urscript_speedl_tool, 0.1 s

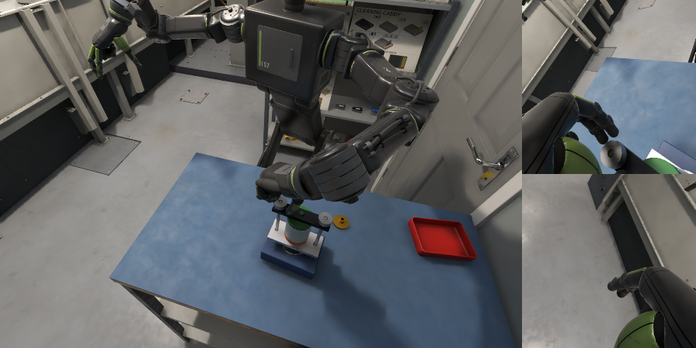R -437 368 773, 1 100 1, -84 1 -54, 96, tips 15 -12 123, 24 105 124, 6 106 125, -10 40 66, -21 39 60. L 55 439 322, -1 100 1, 63 1 -78, 37, tips 15 -21 124, 24 -73 125, 7 -73 125, -10 -40 66, -21 -39 59. Base. Camera 639, 2 74 67, 100 -2 0

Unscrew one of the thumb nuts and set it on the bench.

speedl(in_tool([-0.005, 0.000, 0.001, 0.00, 0.00, 0.00]), a=5) # right
rq_move(0) # right
set_thumb([0.000, 0.000, 0.000]) # right
set_index([0.000, 0.000, 0.000]) # right
set_middle([0.000, 0.000, 0.000]) # right
set_ring([0.000, 0.000, 0.000]) # right
set_little([0.000, 0.000, 0.000]) # right
speedl(in_tool([0.006, -0.009, -0.005, -0.02, 0.02, 0.11]), a=5) # left
rq_move(156) # left
set_thumb([0.000, 0.000, 0.000]) # left
set_index([0.000, 0.000, 0.000]) # left
set_middle([0.000, 0.000, 0.000]) # left
set_ring([0.000, 0.000, 0.000]) # left
set_little([0.000, 0.000, 0.000]) # left
set_base([0.000, 0.000, 0.00])
